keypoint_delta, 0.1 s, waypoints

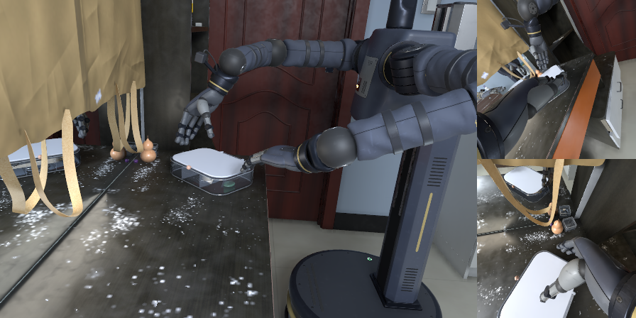R -102 284 950, -1 84 -54, -77 34 54, 96, tips 15 -12 123, 21 106 124, 4 106 125, -13 107 122, -28 104 102. L 102 332 766, -17 93 33, 59 37 -72, 19, tips 69 -88 86, 30 -120 117, 6 -124 124, -19 -117 118, -43 -100 102. Camera 621, 2 34 94, 100 -6 0

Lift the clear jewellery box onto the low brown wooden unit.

R501512500497500498498500500 L495513497498499501508504496t498498499i500505501m500503501r501504502l500503501
